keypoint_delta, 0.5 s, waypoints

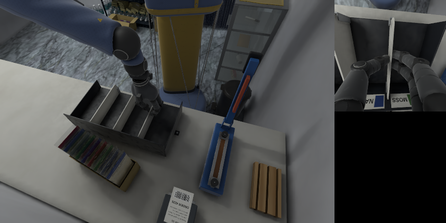R -105 653 428, 7 100 -4, 94 -8 -33, 0, tips 0 -11 176, 15 10 177, -15 10 178. Base. Camera 756, -4 84 54, 100 5 0

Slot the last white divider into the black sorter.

R500500500486500504514498494t500489500i500511500m500511500 B500500500
